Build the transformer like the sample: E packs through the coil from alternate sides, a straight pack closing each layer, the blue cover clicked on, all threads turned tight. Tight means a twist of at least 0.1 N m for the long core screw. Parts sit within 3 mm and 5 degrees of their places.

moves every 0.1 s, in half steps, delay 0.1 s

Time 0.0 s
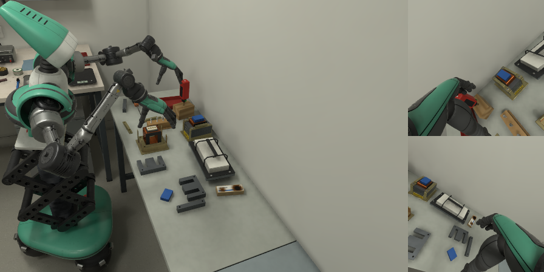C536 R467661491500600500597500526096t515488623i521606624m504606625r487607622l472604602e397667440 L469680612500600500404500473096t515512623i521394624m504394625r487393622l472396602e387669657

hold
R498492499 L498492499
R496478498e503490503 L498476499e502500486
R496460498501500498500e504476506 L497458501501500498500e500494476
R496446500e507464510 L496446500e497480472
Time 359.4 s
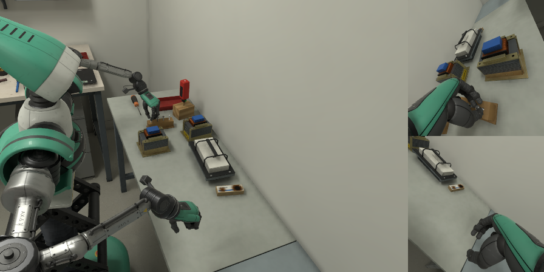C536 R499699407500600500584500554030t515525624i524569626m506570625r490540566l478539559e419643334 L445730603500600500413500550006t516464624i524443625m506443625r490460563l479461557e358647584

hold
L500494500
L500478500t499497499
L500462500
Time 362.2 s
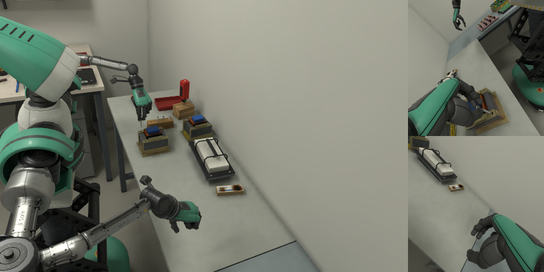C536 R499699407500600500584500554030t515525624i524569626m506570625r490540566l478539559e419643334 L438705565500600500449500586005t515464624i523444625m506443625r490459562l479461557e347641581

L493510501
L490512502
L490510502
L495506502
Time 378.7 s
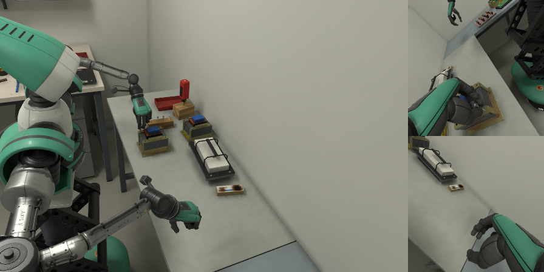C536 R499699407500600500584500554030t515525624i524569626m506570625r490540566l478539559e419643334 L438718566500600500449500586002t515462624i524445625m507445625r490460566l479461559e350642582

L499504502
L499504502
hold
hold
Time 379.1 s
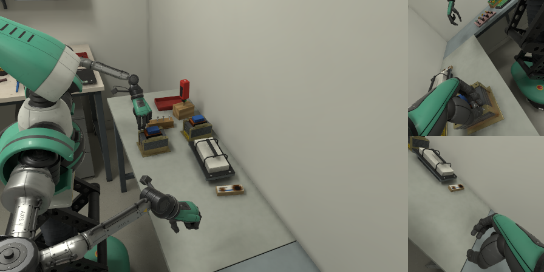C536 R499699407500600500584500554030t515525624i524569626m506570625r490540566l478539559e419643334 L437719566500600500449500586002t515462624i524445625m507445625r490460566l479461559e350643582

hold
hold
L497502501t500504500i500496500m500496500
L497504503
L501502503i500497500
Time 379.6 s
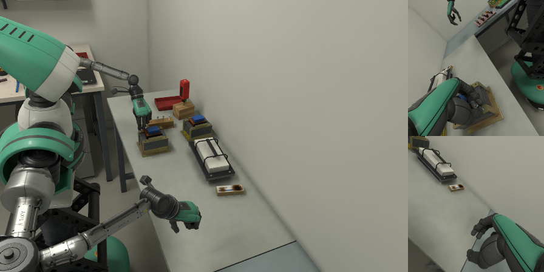C536 R499699407500600500584500554030t515525624i524569626m506570625r490540566l478539559e419643334 L437720566500600500449500586007t515464624i524442625m507442625r490460566l479461559e350643582

L505500503
L503498503
L496500505
L492500503
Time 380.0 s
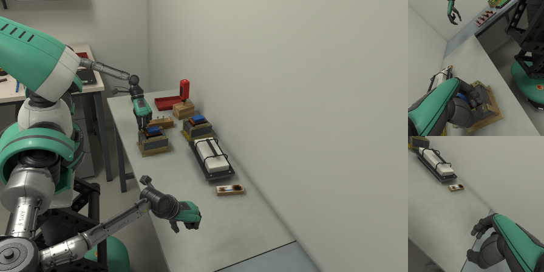C536 R499699407500600500584500554030t515525624i524569626m506570625r490540566l478539559e419643334 L437720567500600500449500586009t515466624i524441625m507441625r490460566l479461559e350643582

L491500496
L494498493
L502500492
L507500494
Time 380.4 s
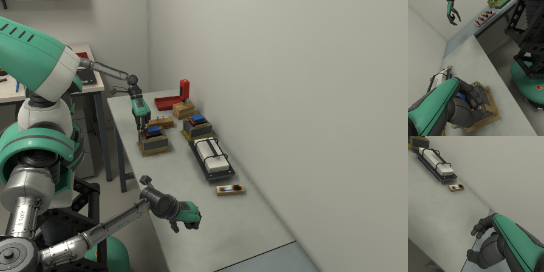C536 R499699407500600500584500554030t515525624i524569626m506570625r490540566l478539559e419643334 L436720566500600500449500586009t515466624i524441625m507441625r490460566l479461559e350642582

L508500497
L503498503
L497498505
hold
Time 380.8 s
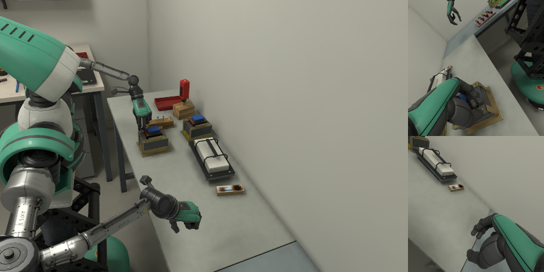C536 R499699407500600500584500554030t515525624i524569626m506570625r490540566l478539559e419643334 L437720566500600500449500586009t515466624i524441625m507441625r490460566l479461559e350642582

hold
hold
Lt500502500i500498500m500497500
Lt500505500i500495500m500495500
L500500500
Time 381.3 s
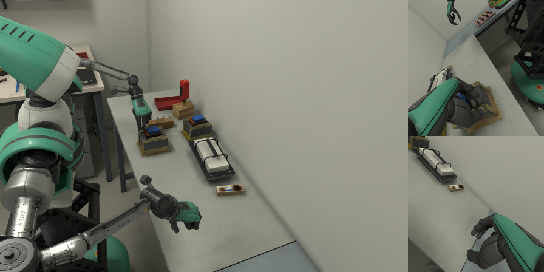C536 R499699407500600500584500554030t515525624i524569626m506570625r490540566l478539559e419643334 L437720566500600500449500586014t515468624i524439625m507438625r490460566l479461559e350642582

hold
hold
L500492500
L500488500
L500490500
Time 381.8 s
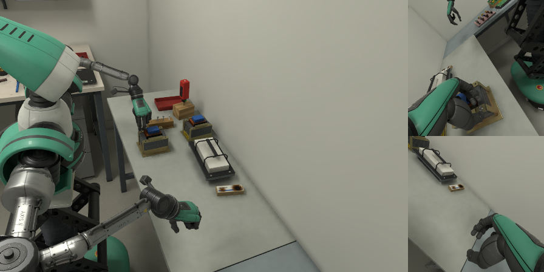C536 R499699407500600500584500554030t515525624i524569626m506570625r490540566l478539559e419643334 L437719566500600500449500586019t515470624i524436625m507436625r490460566l479461559e350642582

hold
L500498500
hold
L500496500t500499500i500501500
L500486500
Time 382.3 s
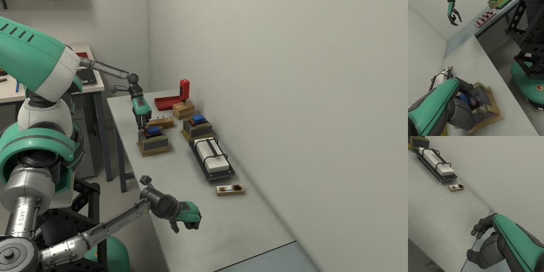C536 R499699407500600500584500554030t515525624i524569626m506570625r490540566l478539559e419643334 L437718566500600500449500586019t515470624i524436625m507436625r490460566l479461559e350642582

L502474505500498500500
L512466526500490500500
L525466551500482500500
L536478574500474500500
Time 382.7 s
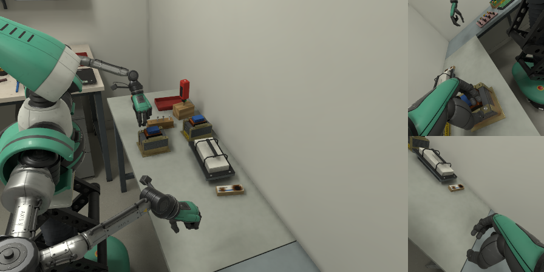C536 R499699407500600500584500554030t515525624i524569626m506570625r490540566l478539559e419643334 L439712570500600500445500583018t515469624i524437625m507436625r490460566l479461559e349642582

L543490588500468500500
L546498592500466500500
L545504593500466500500
L545506593500466500500
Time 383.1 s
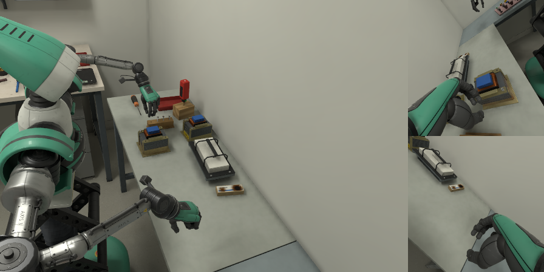C536 R499699407500600500584500554030t515525624i524569626m506570625r490540566l478539559e419643334 L448710588500600499427500569018t515469624i524437625m507436625r490460566l479461559e357645584

L545506589501468498500
L537506572503474499500
L526506554502480501500
L513502528
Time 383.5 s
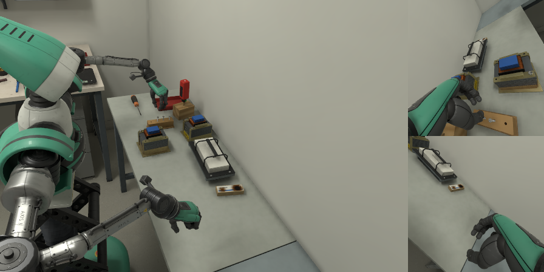C536 R499699407500600500584500554030t515525624i524569626m506570625r490540566l478539559e419643334 L457712605500600499415500552018t515469624i524437625m507436625r490460566l479461559e365648585

L505500509503496499500
hold
hold
hold
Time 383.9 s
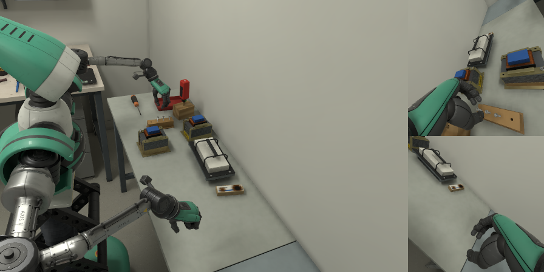C536 R499699407500600500584500554030t515525624i524569626m506570625r490540566l478539559e419643334 L458712608500600500413500549018t515469624i524437625m507436625r490460566l479461559e366648585

hold
L494514499
L488530497
L483548494
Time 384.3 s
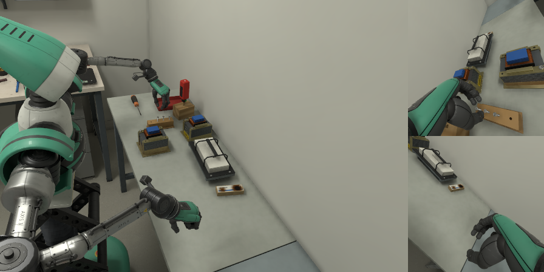C536 R499699407500600500584500554030t515525624i524569626m506570625r490540566l478539559e419643334 L457715607500600500413500549018t515469624i524437625m507436625r490460566l479461559e365648585

L479558493
L480556495
L488546497
L495534497
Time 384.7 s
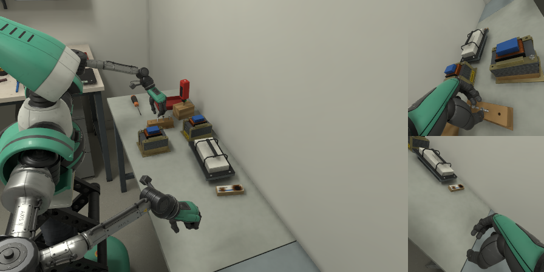C536 R499699407500600500584500554030t515525624i524569626m506570625r490540566l478539559e419643334 L453726606500600500413500549018t515469624i524437625m507436625r490460566l479461559e364650585

L498526499
hold
L500504500
hold
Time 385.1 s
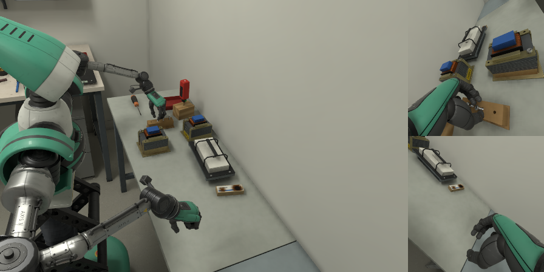C536 R499699407500600500584500554030t515525624i524569626m506570625r490540566l478539559e419643334 L453730606500600500413500549018t515469624i524437625m507436625r490460566l479461559e365651585

hold
Lt500495500i500505500m500505500
hold
Lt500495500i500505500m500505500
hold
Lt501497499r500500499l500500499
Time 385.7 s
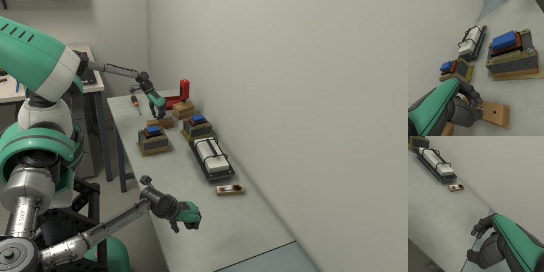C536 R499699407500600500584500554030t515525624i524569626m506570625r490540566l478539559e419643334 L453730606500600500413500549007t515464625i524443625m507441625r490460566l479461559e365651585

Lr500500498l500500498
Lt500497499i500502499m500502499
Lt499498500r500500498
Li500501500l500500499
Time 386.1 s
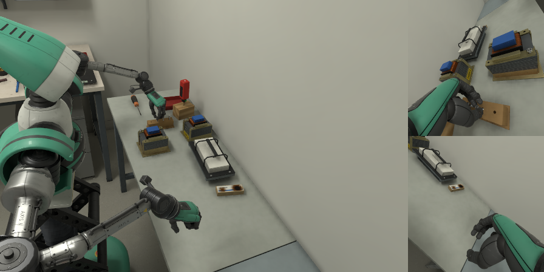C536 R499699407500600500584500554030t515525624i524569626m506570625r490540566l478539559e419643334 L453730606500600500413500549005t515463624i524445625m507442625r490460563l479461558e365651585

hold
hold
L500480500i500501500m500503499
L500462500
